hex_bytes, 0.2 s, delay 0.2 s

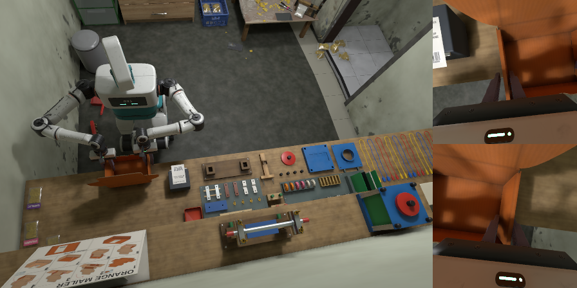R -478 1537 442, 4 95 -30, -98 -2 -18, 31. L -249 1525 484, 5 96 -29, -99 0 -17, 26. Base. Camera 2326, 10 92 38, 99 -10 0

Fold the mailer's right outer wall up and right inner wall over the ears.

7FE8108067FF7F980BDF68918A76A86A183382AFFF800800800
